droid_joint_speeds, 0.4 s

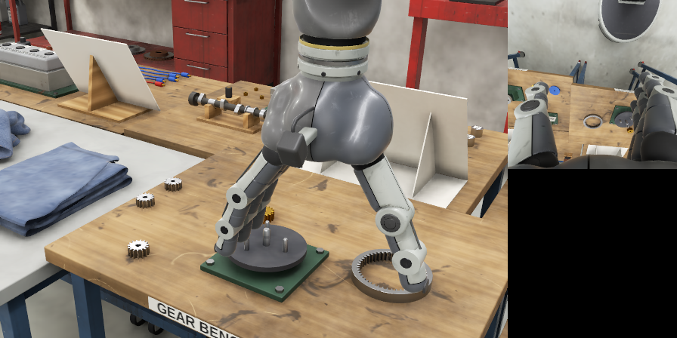R joints 86 13 46 108 -31 75 -147, 385 -338 1185, 0 0 -100, 0 100 0, 152, tips 0 -92 176, 30 90 178, 0 90 178, -30 90 178. Torso joints 846. Base. Camera -99 -513 1500, 81 42 -42, 46 -89 1

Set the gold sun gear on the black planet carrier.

[0.03, -0.02, 0.00, 0.02, 0.03, -0.01, -0.03, 0.00, 0.000, 0.000, 0.000, 0.000, 0.000, 0.000, 0.000, 0.000, 0.000, 0.000, 0.000, 0.000, 0.000, 0.214, 0.000, 0.000]
